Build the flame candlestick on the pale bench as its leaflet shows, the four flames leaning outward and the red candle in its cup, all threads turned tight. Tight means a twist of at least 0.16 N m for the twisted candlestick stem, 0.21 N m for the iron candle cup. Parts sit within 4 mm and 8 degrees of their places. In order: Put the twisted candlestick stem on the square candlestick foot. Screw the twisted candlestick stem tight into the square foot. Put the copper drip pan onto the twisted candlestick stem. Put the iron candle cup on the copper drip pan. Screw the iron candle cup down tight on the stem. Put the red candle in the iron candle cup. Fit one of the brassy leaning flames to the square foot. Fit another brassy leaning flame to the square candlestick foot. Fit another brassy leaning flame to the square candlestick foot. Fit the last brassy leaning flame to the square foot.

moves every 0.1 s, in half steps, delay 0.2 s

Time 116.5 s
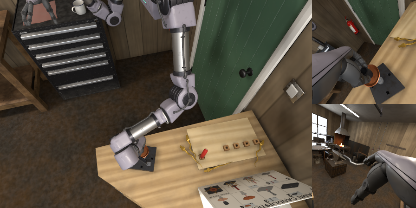C559 R372642444502583444431460440096t515488623i526605624m505606625r484606622l460602603e436675503 L480736329500600500480500402023t516473625i522435625m505435625r488457556l472460551e526665359

Lm500499500
L500500500500496500500t500501500i500499500m500499500
L500500500500464500500i500499500m500498500
L502500499500422500500t500502500i500498500m500497500
L504500498500402500500t500505499i501494500m500494500r500501502l500501502
L502500499500394500500r500502506l500501504
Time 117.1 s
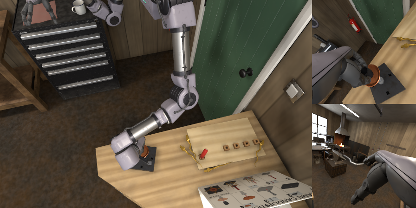C559 R372642445502583444431460440096t515488623i526605624m505606625r484606622l460602603e436675504 L480736329500600500498500400027t516475625i522433625m505433625r488457556l472460551e533661357

L500500500501392502500t499503500m500496500r500503507l500501504
L500500500501396502500r500502506l500501505
L503500501501398502500r500501504l500501504
L503500501498404501500r500500503l500501504
